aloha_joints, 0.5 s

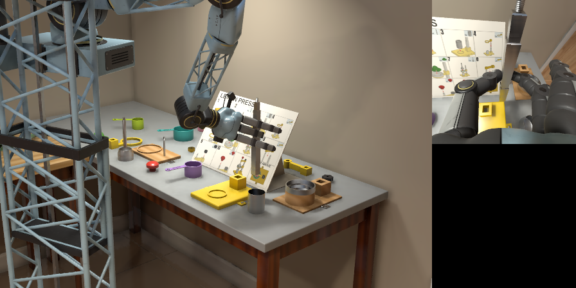R joints 90 75 19 134 -39 -72 52, 417 -421 229, 81 -43 -40, -46 -89 4, 10, tips 0 -13 174, 30 99 175, 0 20 176, -30 99 175. Torso joints 772. Base. Camera -1373 -1223 851, 84 44 -32, 47 -88 1
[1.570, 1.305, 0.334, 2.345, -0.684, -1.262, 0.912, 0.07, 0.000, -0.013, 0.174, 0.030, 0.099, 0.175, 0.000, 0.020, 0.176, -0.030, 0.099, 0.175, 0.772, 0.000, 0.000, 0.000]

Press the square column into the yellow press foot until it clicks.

[1.577, 1.345, 0.306, 2.395, -0.706, -1.331, 0.862, 0.00, 0.000, 0.023, 0.150, 0.030, 0.099, 0.175, 0.000, -0.035, 0.138, -0.030, 0.099, 0.175, 0.772, 0.000, 0.000, 0.000]
